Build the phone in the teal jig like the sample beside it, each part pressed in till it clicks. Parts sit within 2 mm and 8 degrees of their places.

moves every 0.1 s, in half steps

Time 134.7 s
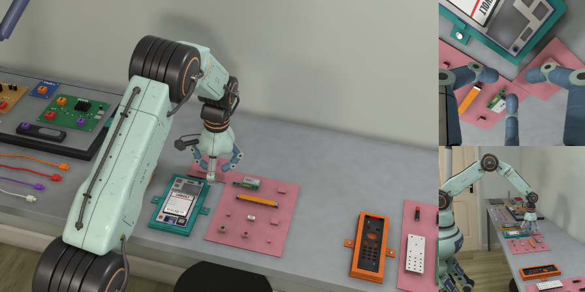C539 R511771557500600500511500599037t500473633i523513632m477513632e485654492

R586498518500468500500
R575508516500466500500
R558516512500466498500
R541518509500468498500
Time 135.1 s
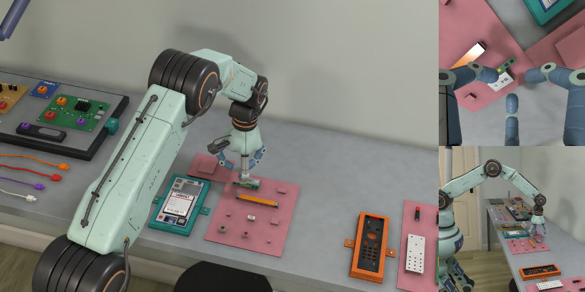C539 R526773560500600500486500599038t500473633i523513632m477514633e493661494

R524516505500474500500
R511510502500480500500
R502506502
R500502500
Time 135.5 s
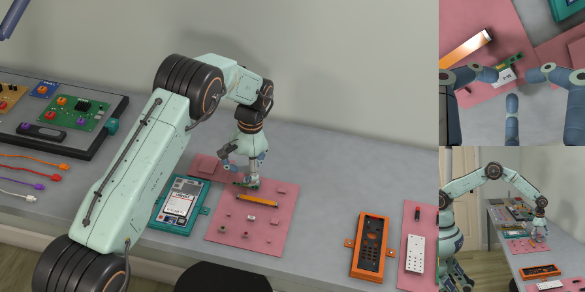C539 R528774561500600500474500597038t500473633i523514632m477514633e495665495

hold
hold
R498508500
R498518500
R500522500
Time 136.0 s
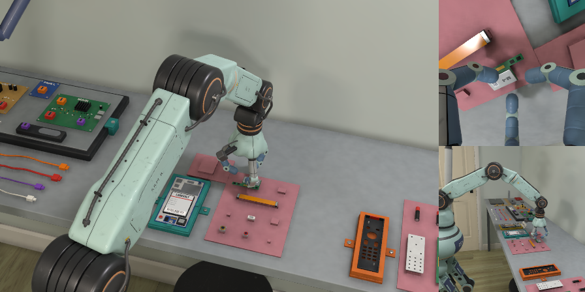C539 R528776561500600500475500597038t500473633i523514632m477514633e495666495

R500520500
R500514500
R500508500
hold
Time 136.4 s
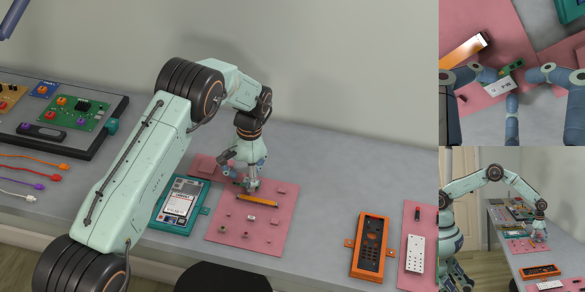C539 R528779561500600500475500597038t500473633i523514632m477514633e495667496

hold
hold
Rt500506500i496498500m504497500
hold
Rt500506500i496498500m505497500
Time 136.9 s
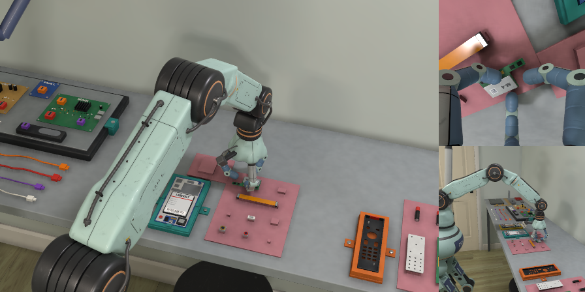C539 R528779561500600500475500597030t500478633i520512632m480512633e495667496

Ri496497500m505497500
Rt500503500i496497500
Rt500499499i499499499m502499498
Rt500501498i498499498m505497496
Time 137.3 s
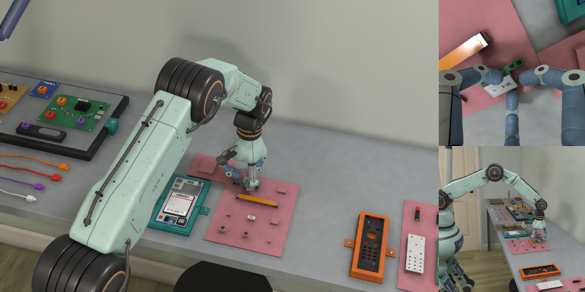C539 R528779561500600500475500597025t500479633i517510632m482511633e495667496

Rt500503497i496498497m507495495
R498496500i495497497
R498486500t500506497m506494496
R489476498t500506497i496498498m505494497
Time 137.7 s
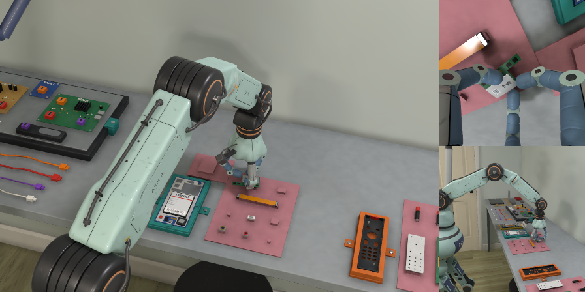C539 R528777561500600500475500597020t500479632i512507629m485511631e495667496

R474466494t500507497i498499499
R450464489m503493498
R426468482500498500500m503492497
R409478479
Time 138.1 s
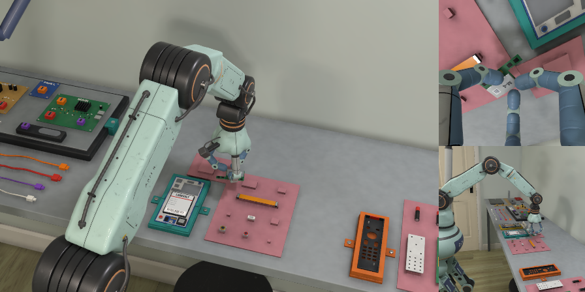C539 R515770558500600500474500597019t500480633i511506628m485512633e489657493

R403490477
R409502479
R420510481m504491496
R435514486
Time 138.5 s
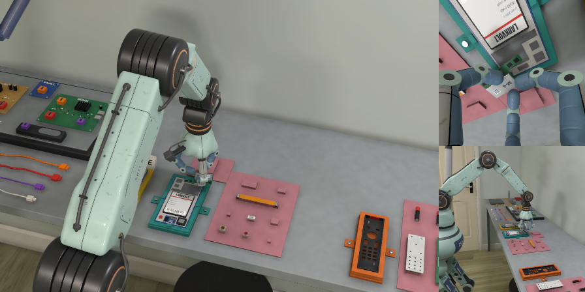C539 R496771554500600500474500596019t500480633i511506628m485511633e480650491

R452518488
R470516492
R485514497
R494508499m504490495
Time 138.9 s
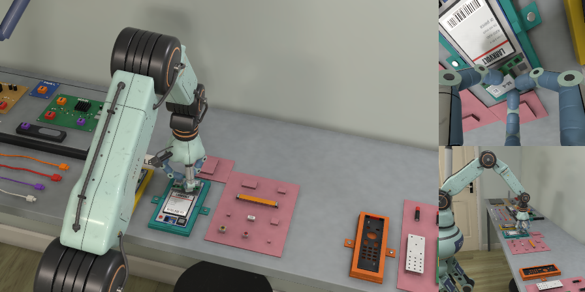C539 R491774552500600500474500596019t500480633i511506628m484511633e477650491

hold
R500500500
hold
hold
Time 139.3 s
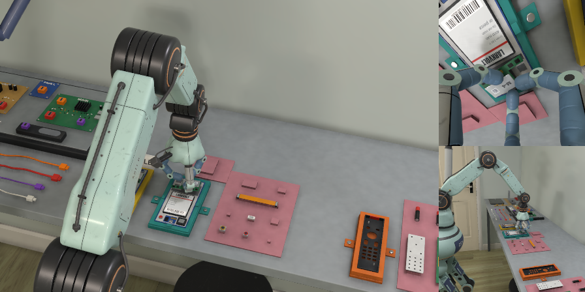C539 R491774552500600500474500596019t500479633i511506628m484511633e477650492

R502508502500514500500
R504514501498526500500
R504516501498526500500
R502512502500518500500
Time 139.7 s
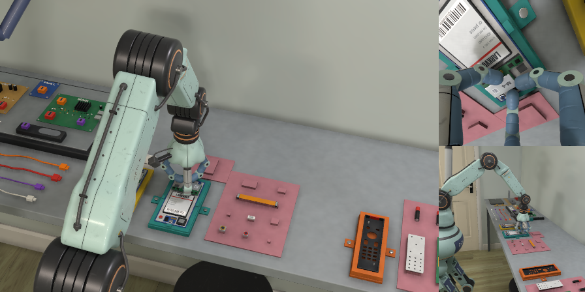C539 R491777553500600499489501599019t500479633i511506628m484511633e477652493

R500508500500510500500
R500504500500502500500
R500504500500492500500
R500502498500486500500
